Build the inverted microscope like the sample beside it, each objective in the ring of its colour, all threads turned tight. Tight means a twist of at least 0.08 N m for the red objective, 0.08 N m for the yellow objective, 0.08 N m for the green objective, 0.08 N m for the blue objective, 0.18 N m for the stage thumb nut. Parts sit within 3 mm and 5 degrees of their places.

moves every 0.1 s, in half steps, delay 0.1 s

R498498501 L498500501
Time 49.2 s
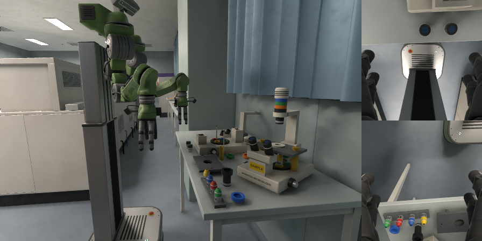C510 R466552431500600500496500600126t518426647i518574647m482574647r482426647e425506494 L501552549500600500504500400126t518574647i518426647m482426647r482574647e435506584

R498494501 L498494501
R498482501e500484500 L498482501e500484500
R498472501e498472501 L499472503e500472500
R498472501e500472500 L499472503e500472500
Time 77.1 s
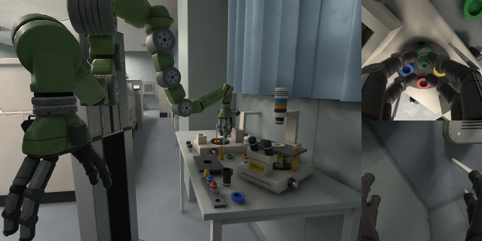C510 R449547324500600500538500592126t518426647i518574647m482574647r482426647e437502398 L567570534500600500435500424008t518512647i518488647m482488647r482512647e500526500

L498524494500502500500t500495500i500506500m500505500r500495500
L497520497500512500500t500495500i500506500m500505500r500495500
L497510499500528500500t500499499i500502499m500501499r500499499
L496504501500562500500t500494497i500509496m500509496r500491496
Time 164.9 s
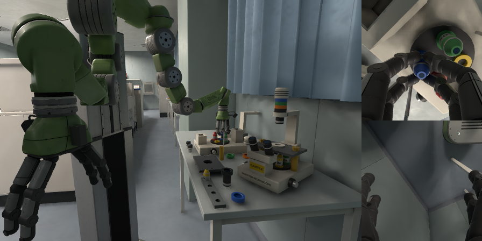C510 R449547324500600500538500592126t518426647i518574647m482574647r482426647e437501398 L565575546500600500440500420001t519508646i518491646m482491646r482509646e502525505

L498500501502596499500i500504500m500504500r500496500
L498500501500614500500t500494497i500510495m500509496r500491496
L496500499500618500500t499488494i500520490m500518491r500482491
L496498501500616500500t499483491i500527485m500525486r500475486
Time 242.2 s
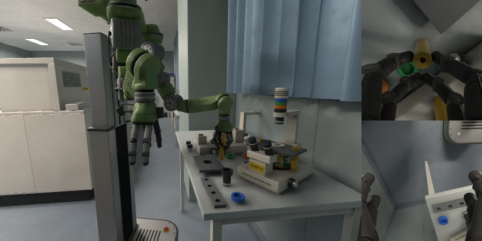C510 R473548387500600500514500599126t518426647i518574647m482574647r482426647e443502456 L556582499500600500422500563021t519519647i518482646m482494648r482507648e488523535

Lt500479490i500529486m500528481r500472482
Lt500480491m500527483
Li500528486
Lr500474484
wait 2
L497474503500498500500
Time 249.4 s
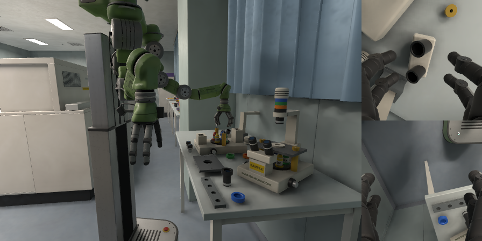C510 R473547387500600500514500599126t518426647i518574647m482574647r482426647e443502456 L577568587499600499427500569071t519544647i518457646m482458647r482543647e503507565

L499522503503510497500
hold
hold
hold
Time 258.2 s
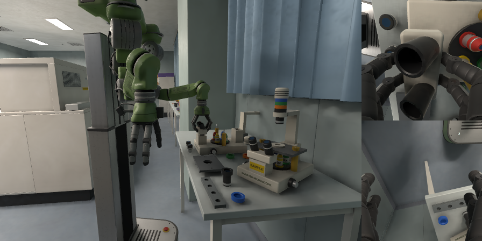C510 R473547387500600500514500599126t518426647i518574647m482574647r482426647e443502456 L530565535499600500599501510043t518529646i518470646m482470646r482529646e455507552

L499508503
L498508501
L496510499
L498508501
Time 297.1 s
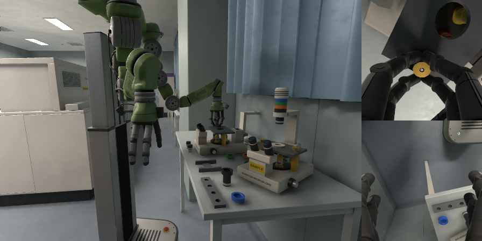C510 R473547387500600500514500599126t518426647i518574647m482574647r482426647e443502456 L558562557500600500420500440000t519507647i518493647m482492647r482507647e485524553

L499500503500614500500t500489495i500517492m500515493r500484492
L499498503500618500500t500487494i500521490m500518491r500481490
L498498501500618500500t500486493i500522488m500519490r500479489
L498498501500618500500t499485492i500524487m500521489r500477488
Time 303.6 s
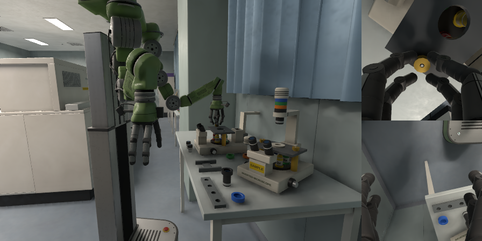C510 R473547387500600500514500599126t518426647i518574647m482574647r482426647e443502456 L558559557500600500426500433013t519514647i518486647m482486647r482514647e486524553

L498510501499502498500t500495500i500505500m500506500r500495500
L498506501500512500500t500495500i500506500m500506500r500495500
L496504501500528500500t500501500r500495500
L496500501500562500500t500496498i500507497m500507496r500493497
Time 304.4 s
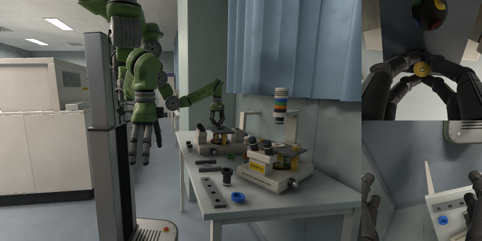C510 R473548387500600500514500599126t518426647i518574647m482574647r482426647e443502456 L558562557500600500400500491000t519506645i518494646m482495646r482506646e485524553

L496498501500618500500t500486493i500522488m500522488r500478488
L499498503499618498500t500485492i500524487m500524486r500476487
L499498503499618498500
L498498501500618500500
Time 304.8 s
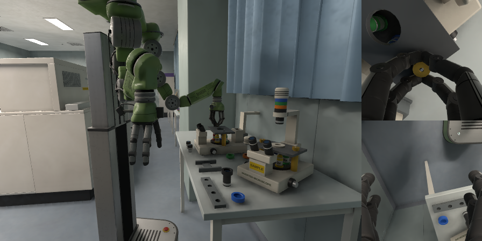C510 R473548387500600500514500599126t518426647i518574647m482574647r482426647e443502456 L558562557500600500428500569000t519504645i518494646m482496646r482506646e485524553

L498498501502618499500
L498498501502620499500
L498498501500620500500
L498498501500618500500
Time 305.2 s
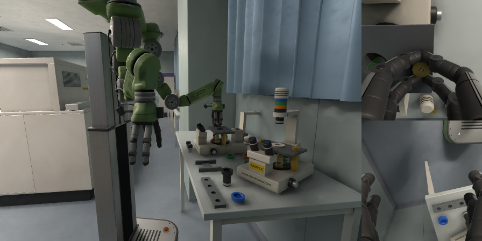C510 R473547387500600500514500599126t518426647i518574647m482574647r482426647e443502456 L558562557500600500506500600000t519504645i518494646m482496646r482506646e484522553

L498500501499618498500
L497498499499618498500
L498498501500618500500
L498498501500618500500
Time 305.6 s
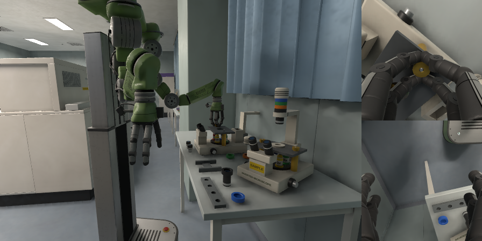C510 R473547387500600500514500599126t518426647i518574647m482574647r482426647e443502456 L558562557500600500579500561000t519504645i518494646m482496646r482506646e484521553

L496498501500618500500
L496500501499620498500
L496500501499620498500
L496498501502618499500
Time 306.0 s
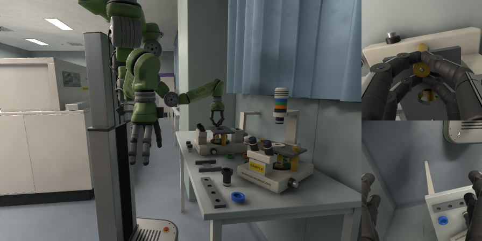C510 R473547387500600500514500599126t518426647i518574647m482574647r482426647e443502456 L558562557500600499598500479000t519504645i518494646m482496646r482506646e483518553

L496498501502618499500
L498498501500618500500
L498498501498618501500
L498498501499618498500
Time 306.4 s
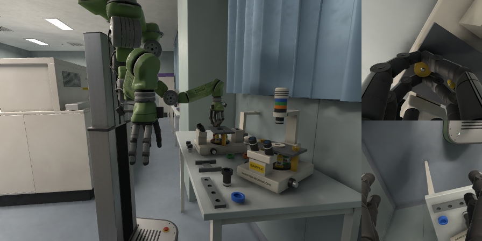C510 R473547387500600500514500599126t518426647i518574647m482574647r482426647e443502456 L558562557500600500548500412000t519504645i518494646m482496646r482506646e483516553

L497498499499610498500
L497498499500570500500
L497498499500528500500
hold
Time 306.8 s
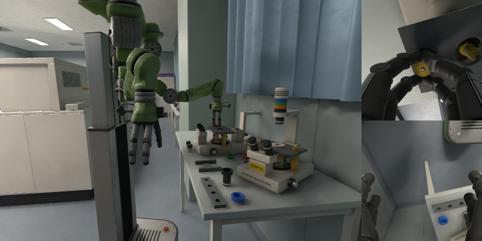C510 R473547387500600500514500599126t518426647i518574647m482574647r482426647e443502456 L558562557500600500478500402000t519504645i518494646m482496646r482506646e482513553

hold
L496494501t499488494i500520489m500520489r500480489
L496488501500492500500t499495496i500512493m500511493r500488493
L496490501500452500500t499509500i500495499m500494499r500505499
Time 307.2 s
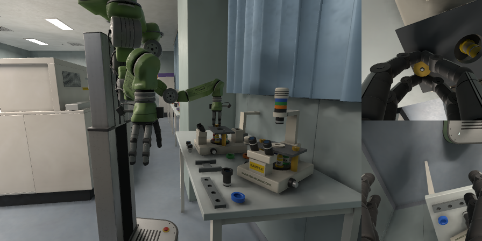C510 R473547387500600500514500599126t518426647i518574647m482574647r482426647e443502456 L558561557500600500476500403000t519504646i518494646m482496646r482506646e482513553

L496494499500410500500t499517500i500484500m500483500r500516500
L496496499500388500500t500516501i500482501m500482501r500517501
L497498499500384500500i500484501
L500500500500384500500i500493501
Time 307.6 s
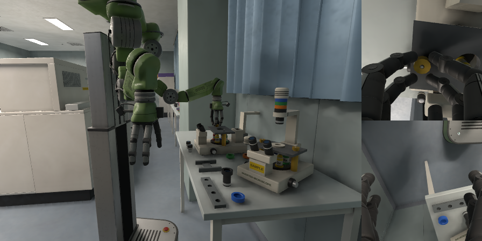C510 R473547387500600500514500599126t518426647i518574647m482574647r482426647e443502456 L557560557500600500529500404020t518520646i518483646m482483646r482517646e482514553

L500500500500382500500m500498500
L500500500500382500500
L500498500500382500500
L498498501500384500500
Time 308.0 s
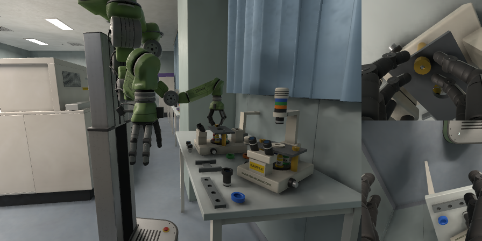C510 R473547387500600500514500599126t518426647i518574647m482574647r482426647e443502456 L558560557500600500591500459031t519523646i518476647m482477647r482523646e483517553

L498498501500384500500
L500498500500384500500
L501500502500384500500
L501500502498384501500
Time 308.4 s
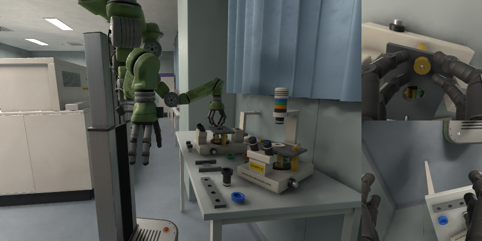C510 R473547387500600500514500599126t518426647i518574647m482574647r482426647e443502456 L558560557500600500591500541031t519523646i518476647m482477647r482523646e484519553

L499500503498384501500
L498498501500382500500
L499498503500382500500
L499498503500384500500
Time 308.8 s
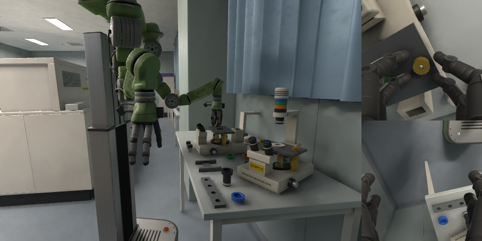C510 R473547387500600500514500599126t518426647i518574647m482574647r482426647e443502456 L558560557500600500529500596031t519523646i518476647m482477647r482523646e485521553

L501498504500384500500
L501500504500384500500
L502500506500392500500
L504500511498430501500
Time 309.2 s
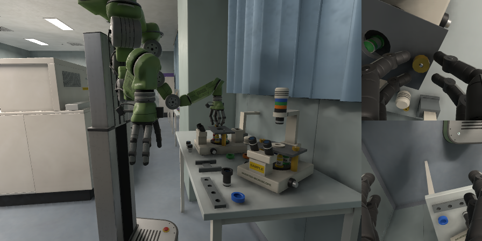C510 R473547387500600500514500599126t518426647i518574647m482574647r482426647e443502456 L558560558500600500447500585031t519523646i518476647m482477647r482523646e486523553

L506500513
L508504512500496500500
L508508510
hold
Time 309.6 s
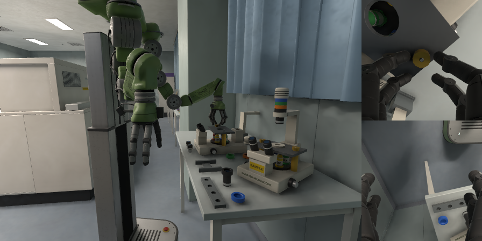C510 R473547387500600500514500599126t518426647i518574647m482574647r482426647e443502456 L560561560500600500424500565031t519523646i518476647m482477647r482523646e487523554

L499502503
L498500501
hold
L498498501500504500500t500498500i500503500m500503500r500498500
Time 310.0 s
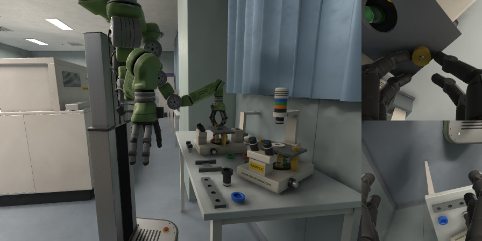C510 R473547387500600500514500599126t518426647i518574647m482574647r482426647e443502456 L561562561500600500424500565031t519523646i518476647m482477647r482523646e488523554

L499498498500522500500t500496500i500505500m500505500r500495500
L503498495500538500500t500496500i500505500
L501498496500532500500t500496500i500505500m500505500r500495500
Lt500496500i500506500m500505500r500495500
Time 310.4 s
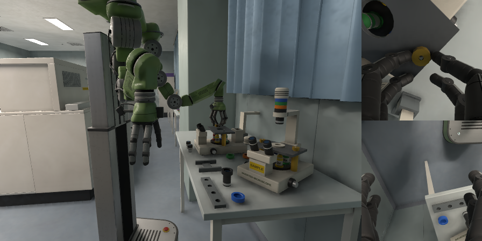C510 R473547387500600500514500599126t518426647i518574647m482574647r482426647e443502456 L561562560500600500434500575024t519520646i518480647m482480647r482520646e488522554

L498500501t500496500i500501499m500505500r500495500
Lt500501500i500501499m500505500r500495500
Lm500505500r500495500
Lm500505500r500495500
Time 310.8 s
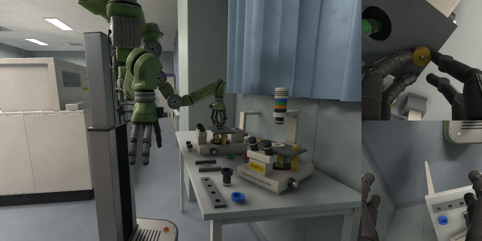C510 R473547387500600500514500599126t518426647i518574647m482574647r482426647e443502456 L561562560500600500439500579022t519518647i518480647m482486647r482514646e488522554

Li500501500m500505500r500495500
Lm500505500r500495500
Lm500505500r500495500
Li500502500m500501500r500499500
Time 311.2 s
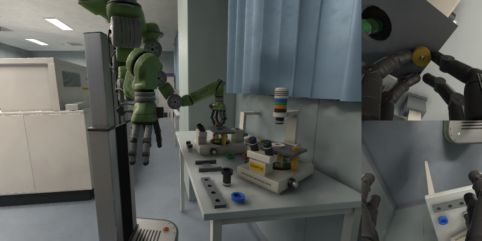C510 R473547387500600500514500599126t518426647i518574647m482574647r482426647e443502456 L561562560500600500439500579023t519519647i518480647m482491647r482509647e488522554

Lt500482493i500526488m500524486r500477486
Lt500466481i500547469m500542464r500458465
Lt500458470i500556451m500550446r500450447
Lm500549448r500451449
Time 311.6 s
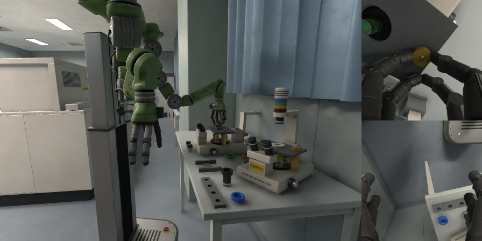C510 R473547387500600500514500599126t518426647i518574647m482574647r482426647e443502456 L561562560500600500438500579017t519516646i518483646m482496645r482505645e488522554

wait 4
L497494499
hold
hold
hold
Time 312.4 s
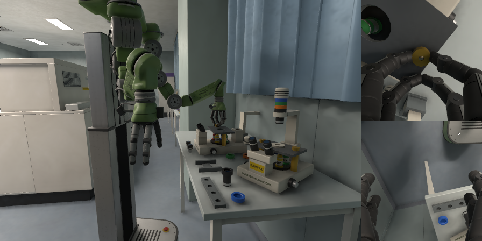C510 R473547387500600500514500599126t518426647i518574647m482574647r482426647e443502456 L561562560500600500438500579017t519515645i518483646m482496644r482504644e488522554

L499494498500516500500
L501494496500532500500
L502494493500540500500
L502494493500540500500
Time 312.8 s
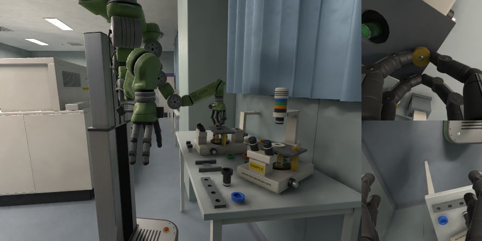C510 R473547387500600500514500599126t518426647i518574647m482574647r482426647e443502456 L562562560500600500447500585017t519515645i518482646m482496644r482504644e488522554

L500494494500540500500
L500494494500540500500
L499494492500540500500
L497494492500540500500
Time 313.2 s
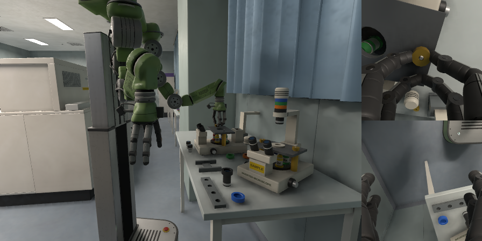C510 R473547387500600500514500599126t518426647i518574647m482574647r482426647e443502456 L562562559500600500474500597017t520515645i518482646m482496644r482504644e488522554

L497494492500540500500
L497494492501540502500
L496494493501540502500
L496494493500540500500
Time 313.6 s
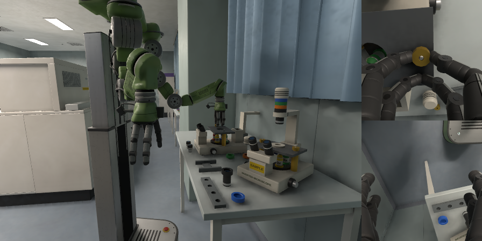C510 R473547387500600500514500599126t518426647i518574647m482574647r482426647e443502456 L562562557500600500503500600017t519515645i518483646m482496644r482504644e488521553

L496494493500538500500
L496494493500538500500
L494494494500540500500
L494494494501540502500
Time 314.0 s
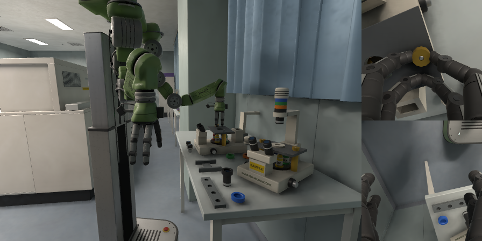C510 R473547387500600500514500599126t518426647i518574647m482574647r482426647e443502456 L562562556501600500531500595017t519515645i518483646m482496644r482504644e488521553

L494494494501540502500
L492494494500540500500
L492494494500538500500
L492494496502538499500e499502498
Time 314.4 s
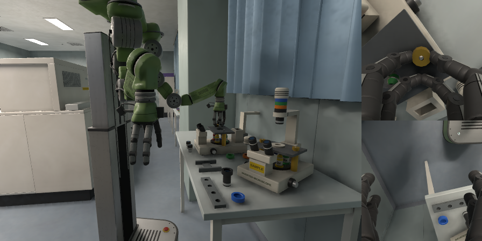C510 R473547387500600500514500599126t518426647i518574647m482574647r482426647e443502456 L562562555500600499557500582017t520515645i518483646m482496644r482504644e487521553

L492494496502540499500
L491494497503540501500
L491494497501540502500t498460472i501555451
L491494497500540500500
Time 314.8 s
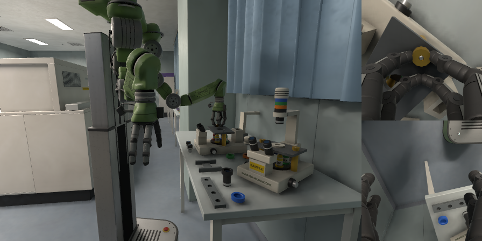C510 R473547387500600500514500599126t518426647i518574647m482574647r482426647e443503456 L561562554500600500578500563017t520515645i518483646m482496644r482504644e486521552

L491494497500540500500
L491494497502540499500
L491494499502540499500
L489494499502540499500
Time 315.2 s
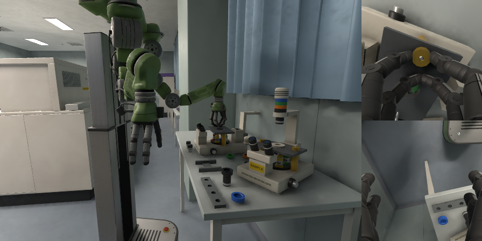C510 R473547387500600500514500599126t518426647i518574647m482574647r482426647e443503456 L560562553500600499592500538017t518515645i518483646m482496644r482504644e485520552

L491494499502530499500
L494494500502520499500
L494494500500516500500
L496498501500498500500
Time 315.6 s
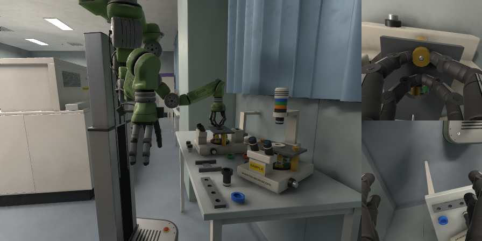C510 R473548387500600500514500599126t518426647i518574647m482574647r482426647e443503456 L559562553501600499598500519017t519516645i518483646m482496644r482504644e484520552

L498498501
hold
hold
hold
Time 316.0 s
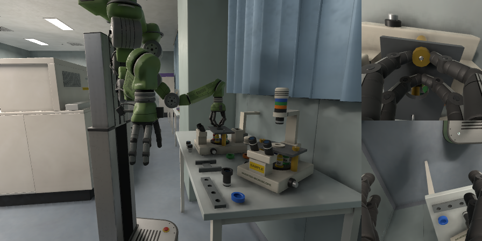C510 R473547387500600500514500599126t518426647i518574647m482574647r482426647e443503456 L559562553500600499598500519017t518515645i518483646m482496644r482504644e484520552

Lt500470482i501545470m500540467r500460468
L496494501t500490496i500516494m500514493r500486493
Lt500501500i500500501m500500501r500500501
Lt499501500i500499500m500499500r500501500
Lt500501499i500498499m500499499r500501499
L498496501t500501499i500499499m500499499r500501499
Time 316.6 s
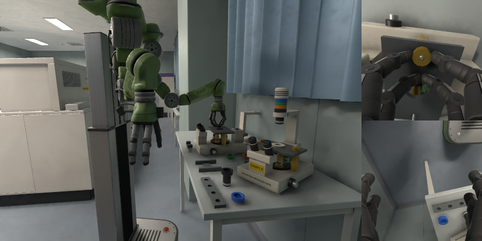C510 R473548387500600500514500599126t518426647i518574647m482574647r482426647e443503456 L559561553500600499598500519021t519518646i518481647m482494646r482506646e484520552

L498480501t500506500i500495500m500493500r500508500
L494462496t500514501i500489500m500480501r500519501
L482448477500508500500t500514501i500488500m500479501r500521501
L466442454500518500500t500507501i500493500m500483501r500516501
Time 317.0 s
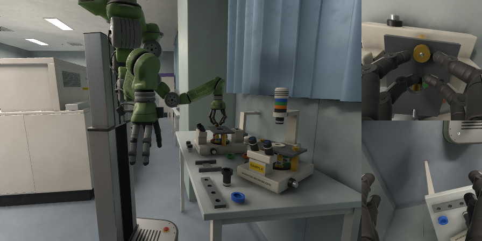C510 R473547387500600500514500599126t518426647i518574647m482574647r482426647e443503456 L559558553501600499598499519029t519522645i518478646m482490645r482511645e485519552

L444456426500528500500t500500501i500498500
L429476405500538500500
L423488395501544502500r500502500
L423490395499544503500
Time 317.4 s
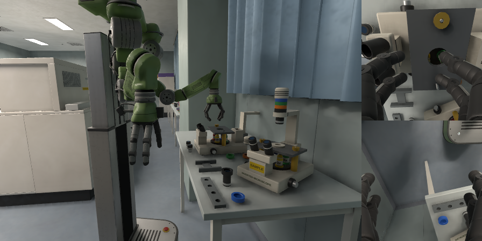C510 R473547387500600500514500599126t518426647i518574647m482574647r482426647e443503456 L548548538501600500600499500047t519531647i518469646m482470647r482530646e477515549

L426492396499540503500
L430492403498534501500
L443492424498524501500
L460492448499514503500
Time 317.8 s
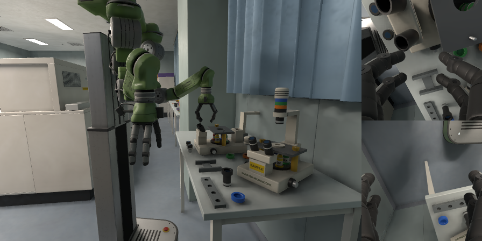C510 R473548387500600500514500599126t518426647i518574647m482574647r482426647e443503455 L535547519501600500597499474046t519531647i518469646m482470647r482531646e468512547

L479494473
hold
L498500501
hold
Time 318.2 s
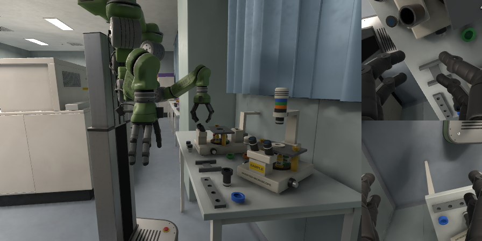C510 R473548387500600500514500599126t518426647i518574647m482574647r482426647e443503455 L528545509500600500594500466046t519531647i518469646m482469647r482531646e467511546

hold
hold
L499500503
L499502503
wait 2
